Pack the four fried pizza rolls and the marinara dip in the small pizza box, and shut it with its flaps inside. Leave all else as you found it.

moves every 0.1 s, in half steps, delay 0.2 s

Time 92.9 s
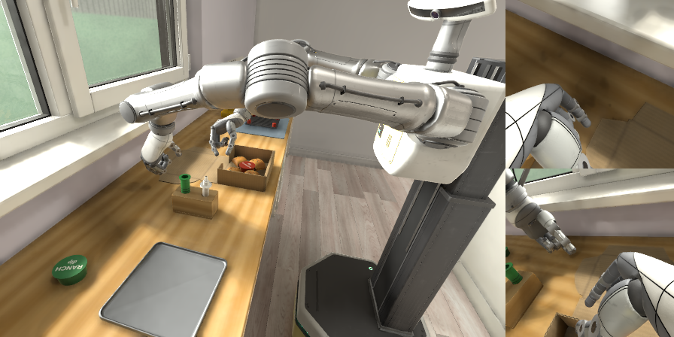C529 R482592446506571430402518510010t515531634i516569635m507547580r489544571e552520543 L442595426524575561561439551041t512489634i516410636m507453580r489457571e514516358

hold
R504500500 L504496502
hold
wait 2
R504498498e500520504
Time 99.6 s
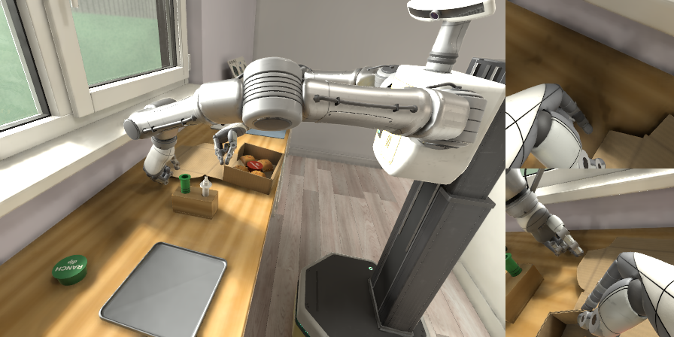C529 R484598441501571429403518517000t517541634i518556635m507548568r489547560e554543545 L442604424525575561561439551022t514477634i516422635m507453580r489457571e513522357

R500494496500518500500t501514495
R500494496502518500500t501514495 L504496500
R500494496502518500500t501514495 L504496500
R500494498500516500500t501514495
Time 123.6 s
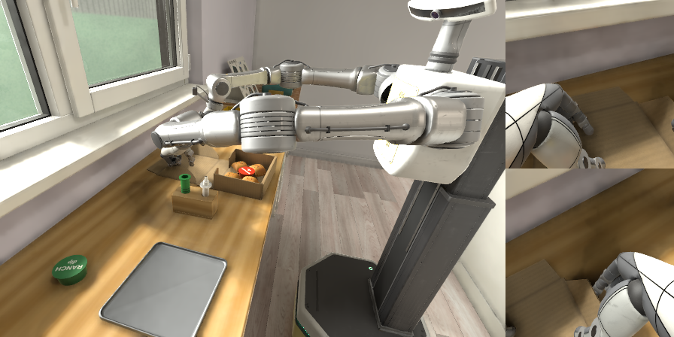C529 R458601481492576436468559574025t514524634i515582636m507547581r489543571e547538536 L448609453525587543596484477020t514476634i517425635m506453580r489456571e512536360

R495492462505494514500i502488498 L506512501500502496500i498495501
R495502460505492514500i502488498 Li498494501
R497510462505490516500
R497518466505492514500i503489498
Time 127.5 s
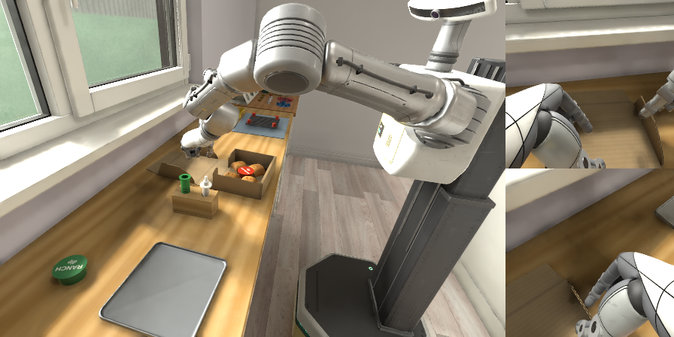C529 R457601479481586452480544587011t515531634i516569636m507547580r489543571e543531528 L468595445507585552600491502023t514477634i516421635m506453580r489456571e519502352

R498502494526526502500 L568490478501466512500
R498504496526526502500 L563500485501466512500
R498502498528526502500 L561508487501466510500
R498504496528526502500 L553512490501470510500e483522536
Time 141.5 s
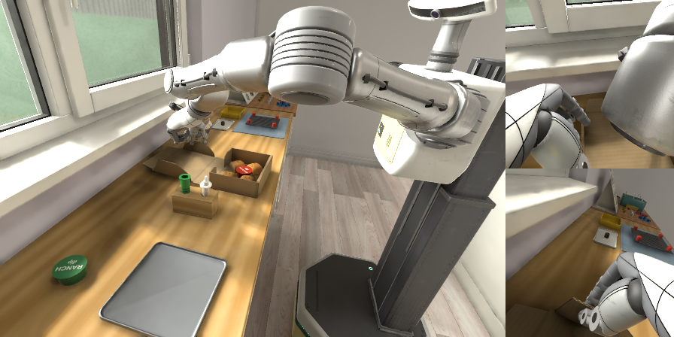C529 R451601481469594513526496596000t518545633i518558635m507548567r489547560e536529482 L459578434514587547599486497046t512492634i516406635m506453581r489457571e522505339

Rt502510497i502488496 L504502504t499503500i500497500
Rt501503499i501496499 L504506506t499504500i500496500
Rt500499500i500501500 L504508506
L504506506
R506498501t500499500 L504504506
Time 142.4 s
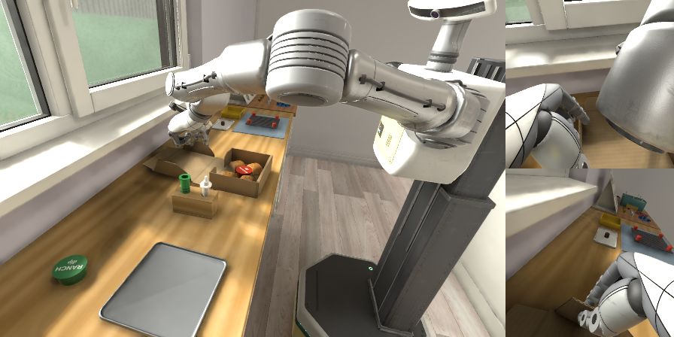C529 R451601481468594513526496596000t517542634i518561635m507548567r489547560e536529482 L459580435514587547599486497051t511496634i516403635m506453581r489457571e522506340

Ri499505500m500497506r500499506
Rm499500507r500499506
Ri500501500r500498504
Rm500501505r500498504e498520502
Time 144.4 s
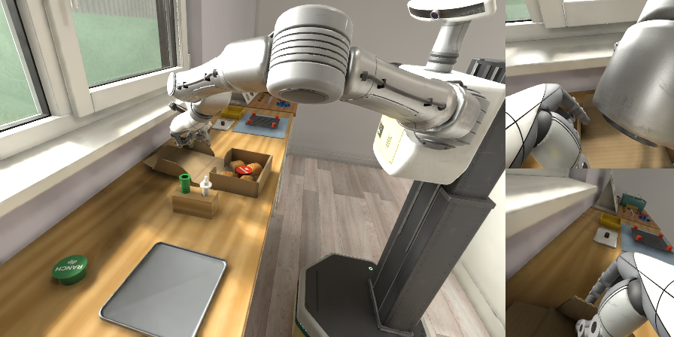C529 R451601481468594513526496596010t516532634i517570635m507547580r489543571e536531484 L462581436517587547598482497051t511496634i516403635m506453581r489457571e522505341

L596516538492502473500
L597522536494502472500
L595534528494502480500e492498523
L588540519497502490500
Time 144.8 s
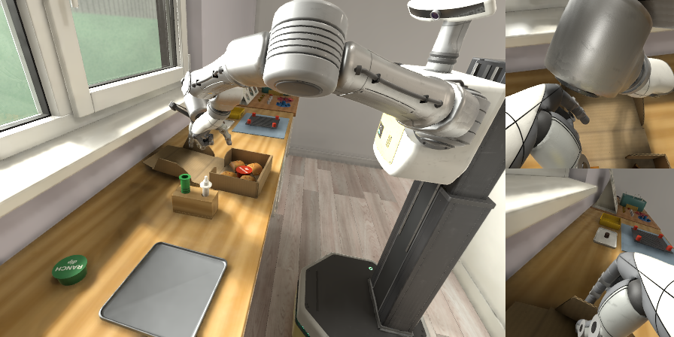C529 R451601481468594513526496596010t516532634i517570635m507547580r489543571e536531484 L482585443534584542593464498051t511496634i516403635m506453581r489457571e521504345

L569534512
L549524508500500498500
L524512504
hold
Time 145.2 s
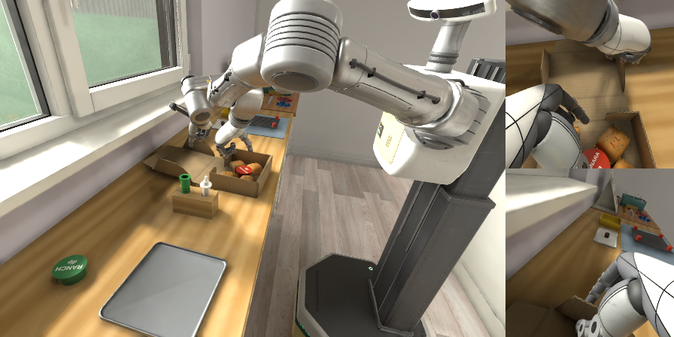C529 R451601481468594513526496596010t516532634i517570635m507547580r489543571e536531484 L497592446537583541592460498051t511496634i516403635m506453581r489457571e520502348

hold
hold
R504496502 L502508502
L502518504
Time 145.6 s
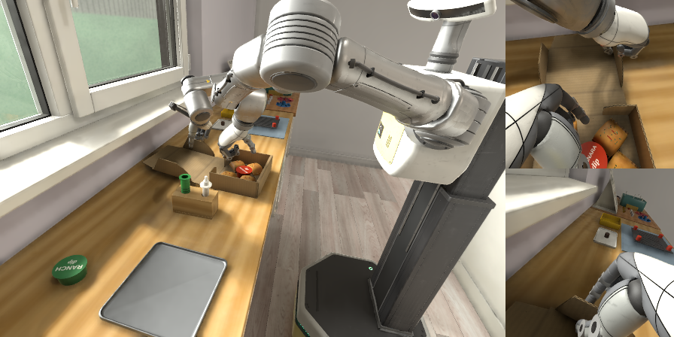C529 R451601481468594513526496596010t516532634i517570635m507547580r489543571e536531484 L497593446538583541591459498051t511496634i516403635m506453581r489457571e520502348

R504494500 L502530506
R504494498 L502538506
R502494498 L502538506
R502494498 L502532504
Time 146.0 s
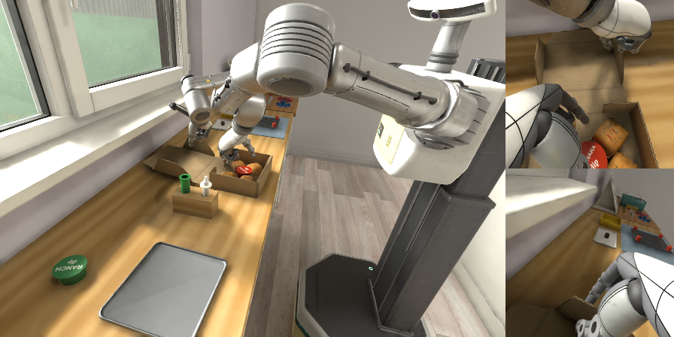C529 R450600481468594513526496596010t516532634i517570635m507547580r489543571e536531483 L497599446538583541591459498051t511496634i516403635m506453581r489457571e518506350

R502494496500502500500 L502526502e493512513
R503494492 L502520502e493512515
R501496486 L502514502
R499498484 L504510502
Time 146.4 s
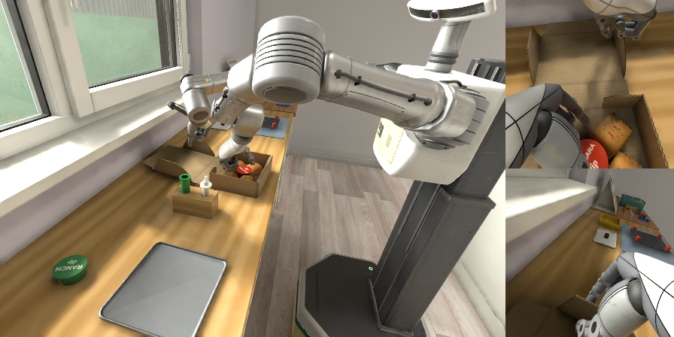C529 R450599479469594513527495596010t516532634i517570635m507547580r489543571e536532480 L497605447538583541591459498051t511496634i516403635m506453581r489457571e517509352

R501500488
Ri500498500 Li500498500
R507498509498500502500
R510498519 L506506501i499497500
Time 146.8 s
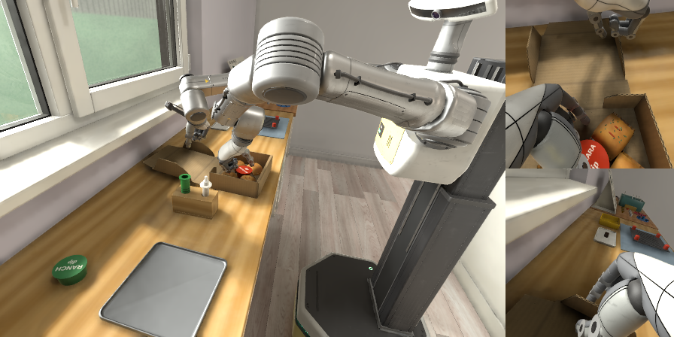C529 R449600476469594513527495596011t516532634i516571635m507547580r489543571e537534475 L497606447537583541592461498050t511496634i517405635m506453581r489457571e517509353

R510496521 Li499496500
R509498517 Li499495500
hold
R504498504
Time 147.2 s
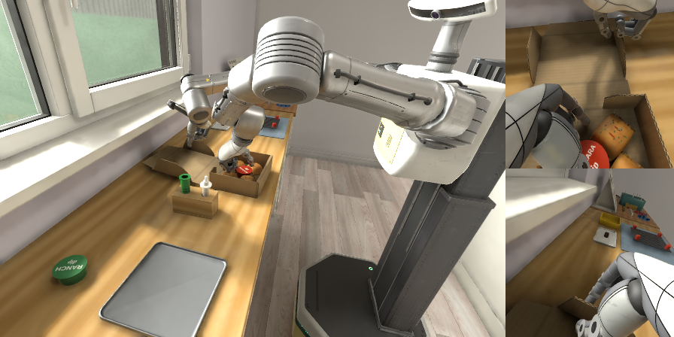C529 R450599480468594513527496596010t516532634i517569635m507547580r489543571e536531482 L497606447537583541592461498050t511496634i516405636m506453581r489457571e517509353

Li499494499
hold
Ri500499500
Rt500503500i500496500 Li499493499
Ri500495500
Rt500503501i500495500 Li499493499
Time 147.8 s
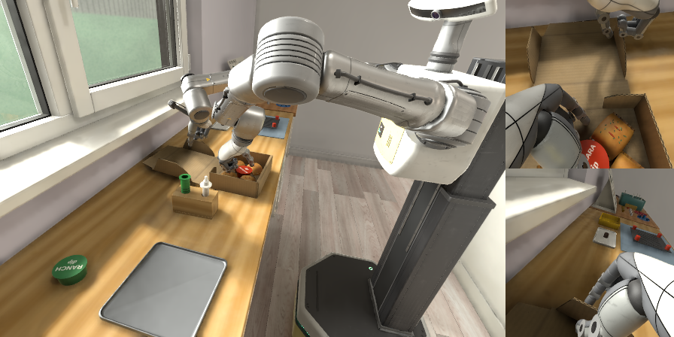C529 R450599480468594513527496596009t516533634i517568635m507547580r489543571e536531482 L497606447537583541592461498051t511496634i516404635m506453581r489457571e517509353

Rt500503501i500495500
Rt501504500i501495500 Li499492499
Rt501505500i501495500
Rt501505500i500500499
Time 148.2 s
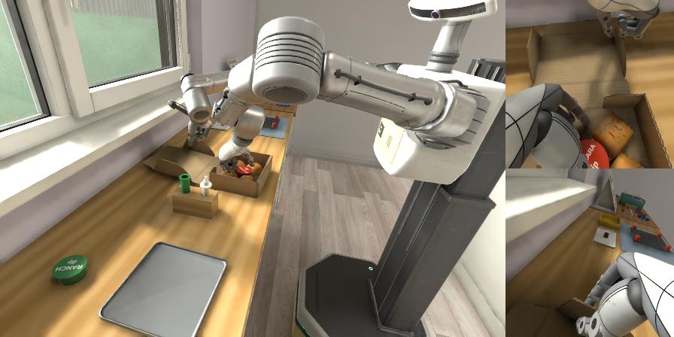C529 R450599480468594513527496596003t516536635i517563636m507547580r489543571e536531482 L497606447537583541592461498051t511496634i516404635m506453581r489457571e517509353

Rt501504500i500501500
Rt501505500 Li498491499
Rt501505500
Rt501505498i501494498m500500499
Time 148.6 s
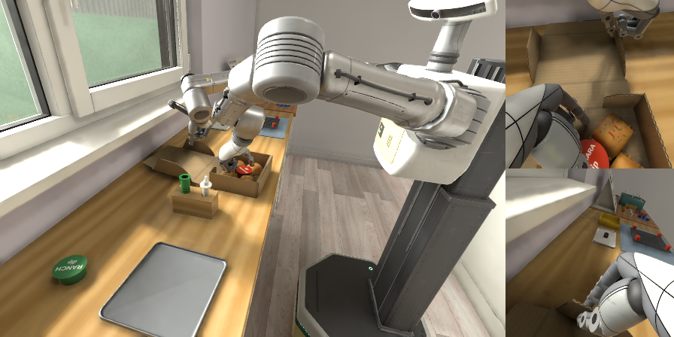C529 R450599480468594513527496596000t517542635i517562636m507547580r489543571e536531482 L497605447537583541592461498051t511496634i516404635m506453581r489457571e517509353

Rt501512495i502485495m500500497r500501497
Rt502520492i504477491m500500496r500500497 Li499491499
Rt502521491i504477490r500500497
Rt502521491m500500497r500500497
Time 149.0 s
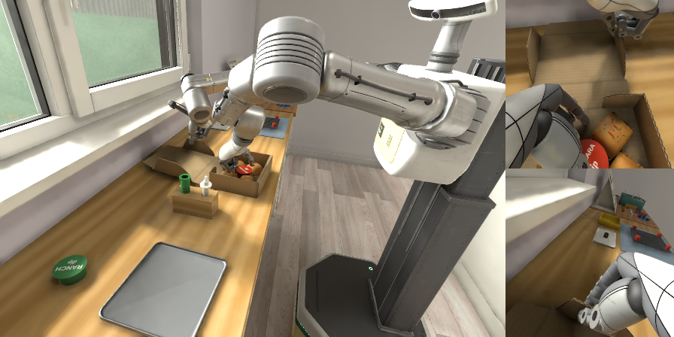C529 R450599480468594513527496596000t518546634i517560635m507547578r489544569e536531482 L497605447537583541592461497051t511496634i516403635m506453581r489457571e517509353

Rt502521491m500500497r500500497 Li499490499
Rt502521491m500500497r500500497
Rt502521491m500500497r500501497 Li499490498
Rt502521491m500500497r500501497
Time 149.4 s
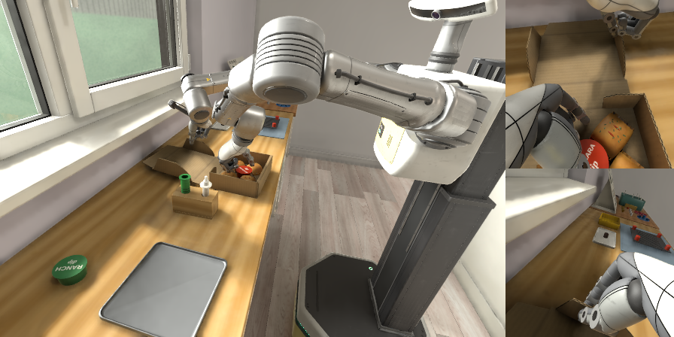C529 R450599480468594513527496596000t518546634i518559635m507547574r489544566e536531482 L497605447537583541592461498051t511496634i516403636m506453581r489457571e517509352

R504496504t502521491m500500497r500501497
R510486501t502521491m500500497 Li499490498
R516472499t502521491m500501497r500501498
R528456496t502521491 Li499489498
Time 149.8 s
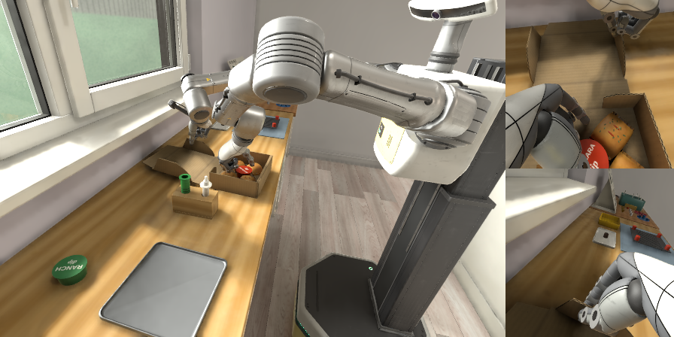C529 R451599480468594513527496596000t518546634i518559635m507547571r489545562e536530483 L497605447537583541592461498051t511496634i516403635m506453581r489457571e517509353

R539444491t502521491m500501499r500501499
R555438485498500498500t502521491
R569438482496500498500t502521491
R579448481t502520491 Li499488499
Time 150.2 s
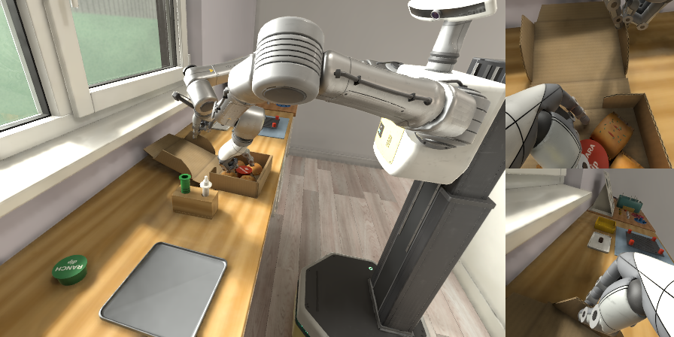C529 R456589479467594513527496596000t518546634i519559635m507548568r489546560e536517492 L497605447537583541592461498051t511496634i516403635m506453581r489457571e517509352

R583460479496500498500t502520491
R582474477496500498500t503521491
R579482479496502498500t503521491
R569490482496502496500t503521491 Li500488498
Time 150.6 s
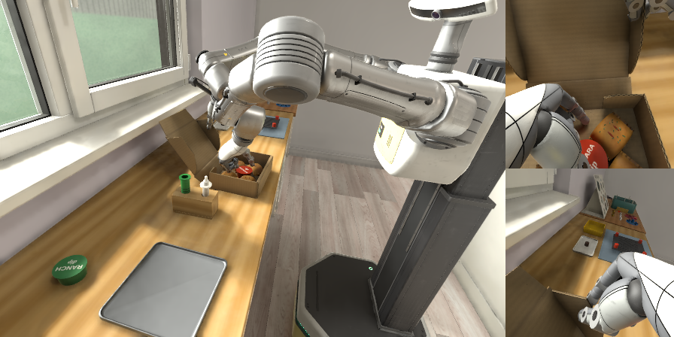C529 R475578474465593510527499596000t518546634i519559635m507548568r489546560e540504502 L497605447537583541592461498051t511496634i516403636m506453581r489457571e517509352

R559492483496500496500t503521491e509478509
R543490488t503521491e508474499
R530488494t503521491e508476495 Li500487498
R520486494t503521491
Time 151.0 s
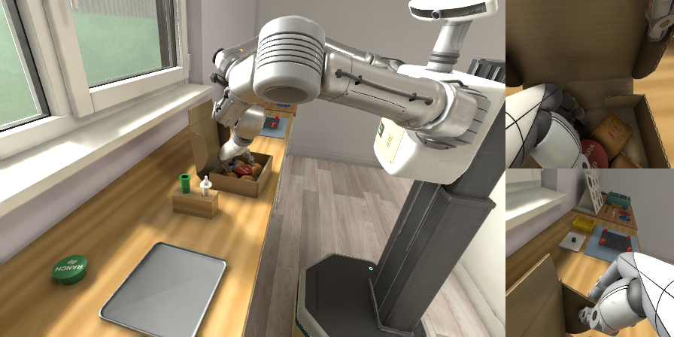C529 R486576470466593509527501596000t518546634i519559635m507548568r489546560e542498505 L497605447537583541592461498051t511496634i516404636m506453581r489457571e517509352

R514486497
R508486499 L502508502i500487498
R506490500
Li500486497
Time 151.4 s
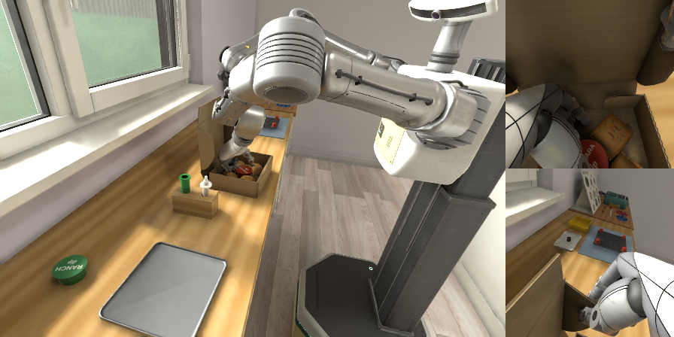C529 R490573469466594508527501596000t518546634i519559635m507548568r489546560e543495505 L497605447537583541592461498051t511496634i516403636m506453581r489457571e517509352

hold
hold
hold
Li499486498
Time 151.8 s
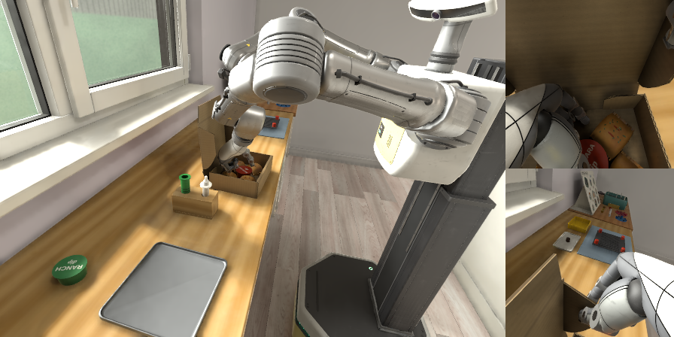C529 R490573469467594508527501596000t518546634i519559635m507548568r489546560e543495505 L497605447537583541592461498051t511496634i516403635m506453581r489457571e517509353

Re495520510
Re490538519
Re488548523
Re491538517 Li500487498
hold
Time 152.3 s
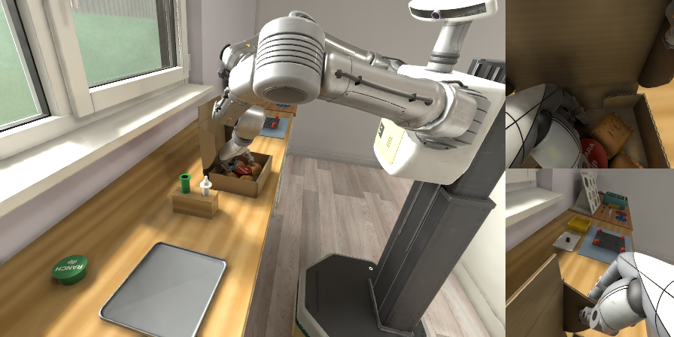C529 R490573469467594508527501596000t518546634i519559635m507548568r489546560e542501508 L497605447537583541592461498052t511496634i516402635m506453581r489457571e517509353

hold
hold
R496498502
R488500505e499494490
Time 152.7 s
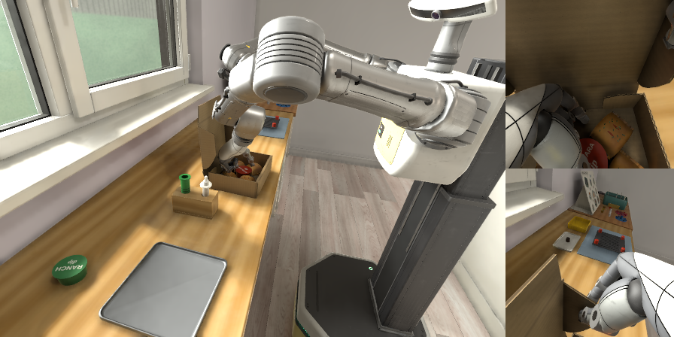C529 R490573469467594508527501596000t518546634i519559635m507548568r489546560e541503509 L497605447537583541592461498052t511496634i516402635m506453581r489457571e517509353

R477504508e500486482
R467506511e500486478
R459510513502502498500e498496472 Li499488498
R455512514e492510473
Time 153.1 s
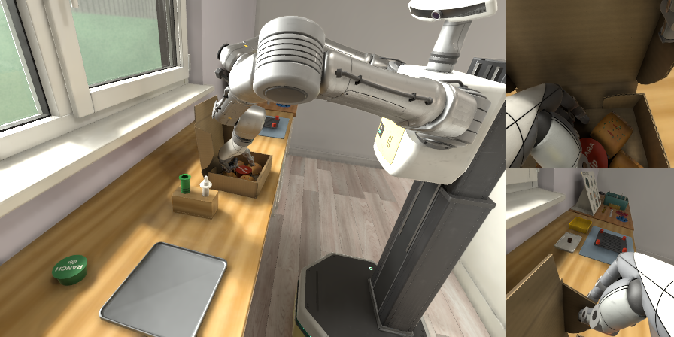C529 R486573470467594509527501596000t518546634i519559635m507548568r489546560e542501506 L497605447537583541592461498052t511496634i516402635m506453581r489457571e517509353

R447518514502500500500
R445520517
R455518516502498500500
R469512511
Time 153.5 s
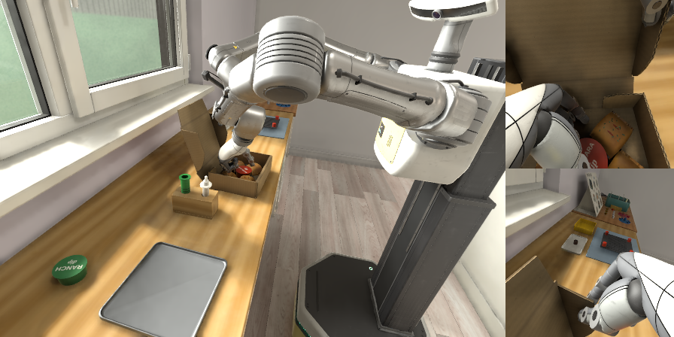C529 R476576473468594510528499596000t518546634i518559635m507548568r489546560e540504501 L497605447537583541592461498052t511496634i516402635m506453581r489457571e517509353

R485506507 Li500489499
R496502504500500502500
Li499489498
hold
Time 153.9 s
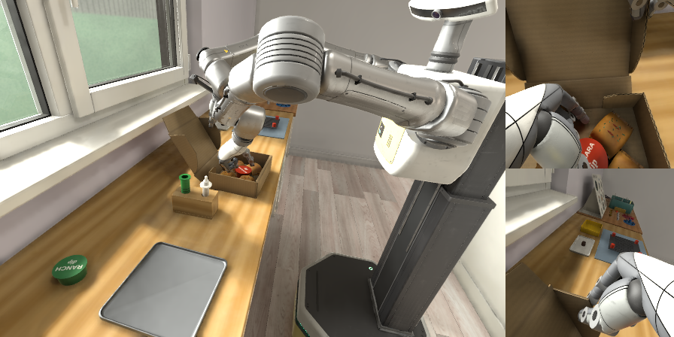C529 R470578475468594511528498596000t518546634i518559635m507548568r489546560e539506499 L497605447536583541592461498052t511496634i517402636m506453581r489457571e517508353

hold
hold
R500500502
R498502502 Li499490498
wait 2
